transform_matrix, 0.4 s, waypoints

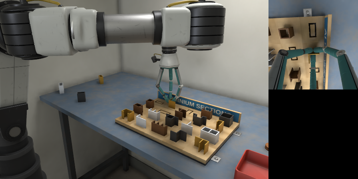R 570 -231 846, 1 -6 -100, 87 -50 4, 5, tips 0 -8 200, 7 3 199, -10 5 200. Base. Camera -139 -729 1217, 66 67 -35, 71 -71 -2
matrix: 0.501 0.865 0.008 0.570 0.864 -0.500 -0.062 -0.231 -0.049 0.038 -0.998 0.846; gripper: 0.005; thumb: 0.000 -0.008 0.200; index: 0.007 0.003 0.199; middle: -0.010 0.005 0.200
base: 0.000 0.000 0.000

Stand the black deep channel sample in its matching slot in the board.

matrix: 0.538 0.843 0.005 0.564 0.841 -0.537 -0.061 -0.223 -0.049 0.037 -0.998 0.866; gripper: 0.016; thumb: 0.000 -0.014 0.200; index: 0.012 0.006 0.199; middle: -0.012 0.007 0.200
